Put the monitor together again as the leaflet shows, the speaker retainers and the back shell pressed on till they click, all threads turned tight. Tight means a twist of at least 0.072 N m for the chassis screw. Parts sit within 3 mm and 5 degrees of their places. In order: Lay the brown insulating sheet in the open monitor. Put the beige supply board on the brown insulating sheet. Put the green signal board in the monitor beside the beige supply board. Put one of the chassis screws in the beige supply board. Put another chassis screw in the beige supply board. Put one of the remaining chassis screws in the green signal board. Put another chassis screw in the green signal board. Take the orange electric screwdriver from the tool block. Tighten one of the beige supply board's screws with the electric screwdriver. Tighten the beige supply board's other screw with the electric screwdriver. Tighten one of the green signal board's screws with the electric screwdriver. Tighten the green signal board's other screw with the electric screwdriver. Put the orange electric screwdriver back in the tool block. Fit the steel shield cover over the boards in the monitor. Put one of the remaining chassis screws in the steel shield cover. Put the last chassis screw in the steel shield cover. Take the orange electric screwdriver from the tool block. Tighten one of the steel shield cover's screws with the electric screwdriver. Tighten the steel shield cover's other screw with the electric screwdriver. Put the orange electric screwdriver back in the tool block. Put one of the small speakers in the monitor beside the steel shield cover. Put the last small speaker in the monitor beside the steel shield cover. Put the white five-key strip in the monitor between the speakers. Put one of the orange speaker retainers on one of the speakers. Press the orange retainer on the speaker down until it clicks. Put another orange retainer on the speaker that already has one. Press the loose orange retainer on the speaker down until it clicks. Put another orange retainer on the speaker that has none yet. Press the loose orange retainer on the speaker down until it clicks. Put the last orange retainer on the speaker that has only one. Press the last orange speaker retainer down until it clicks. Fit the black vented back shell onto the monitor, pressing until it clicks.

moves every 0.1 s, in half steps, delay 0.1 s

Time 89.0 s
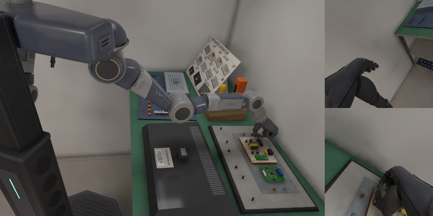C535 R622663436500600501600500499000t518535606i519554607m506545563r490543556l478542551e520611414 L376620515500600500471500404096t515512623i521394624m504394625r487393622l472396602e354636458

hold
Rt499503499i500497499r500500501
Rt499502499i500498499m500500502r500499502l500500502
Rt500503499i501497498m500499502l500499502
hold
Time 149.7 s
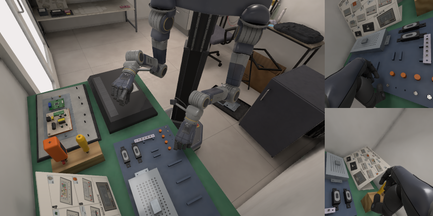C549 R467632367488582444483443420015t517526607i517568608m507544574r490540566l478539559e504655469 L531670345500600500543500590006t517468607i518438608m506457574r490460566l479461559e601648413

L568462498483494504500
L579456498480492504500
L586452496479492506500
L588452497479492506500
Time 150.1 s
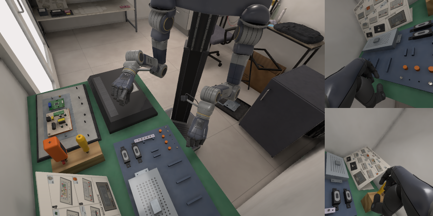C549 R467632368488582444483443420015t517526607i517568608m507544574r490540566l478539559e504655469 L544663344497599488538512592006t517468607i518438608m506457574r490460566l479461559e606652422

L588452497479492506500
L588452497479492506500
L588452497479492506500
L586452496479492506500
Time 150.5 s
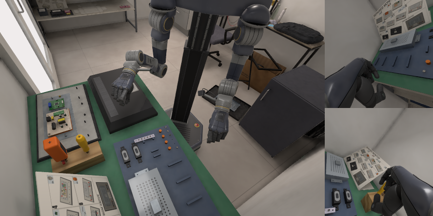C549 R467632367488582444483443420015t517526607i517568608m507544574r490540566l478539559e504655469 L563652342494596472532529590006t517468607i518438608m506457574r490460566l479461559e609654435

L586452496479492508500
L589452496479492508500
L588452497479492508500
L581456496481492507500
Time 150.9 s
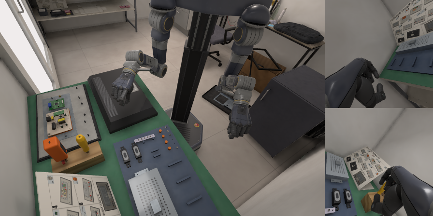C549 R467632367488582444483443420015t517526607i517568608m507544574r490540566l478539559e504655469 L582642341491590457524544586006t517468607i518438608m506457574r490460566l479461559e609655444

L572462497483494507500
L555470498488496505500
L535480499492498503500
L517490502496498502500
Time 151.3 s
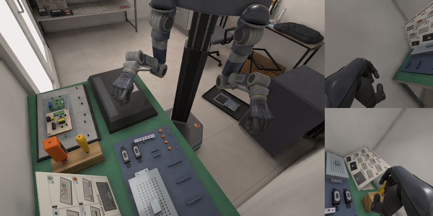C549 R467632367488582444483443420015t517526607i517568608m507544574r490540566l478539559e504655469 L597633339488583446518556581006t517468607i518438608m506457574r490460566l479461559e607655446

L506496502
hold
hold
hold
hold
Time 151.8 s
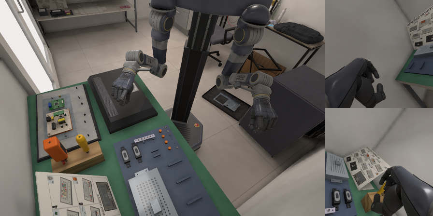C549 R467632367488582444483443420015t517526607i517568608m507544574r490540566l478539559e504655469 L599632339488582444517557580006t517468607i518438608m506457574r490460566l479461559e607655446

L499500502
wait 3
R514506496503500500500t500505500i500495500
R532516491508500499500
R554530481515498498500i500495500
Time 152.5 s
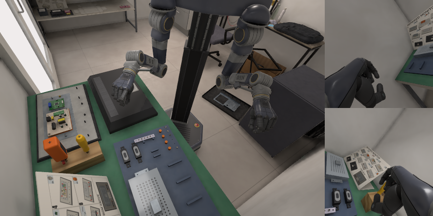C549 R468633367488582445483443419014t517527607i517567608m507544574r490540566l478539559e504655469 L599632339488582444517557580006t517468607i518438608m506457574r490460566l479461559e607655446

R573540474520498496500
R586544469524500494500t500501500
R590548467525500496500t500498499i500499499
R590550467525498496500t501500498i501496498m500500498r500500499l500500499
